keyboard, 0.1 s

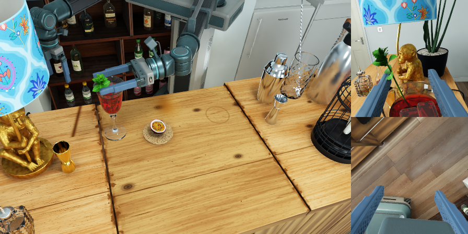R -416 695 874, 0 100 0, -89 0 46, 80. L -167 473 573, -90 7 -42, -42 0 91, 58. Camera 1688, 5 72 70, 100 -7 0

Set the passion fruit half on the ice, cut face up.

L> d3 s1 z19
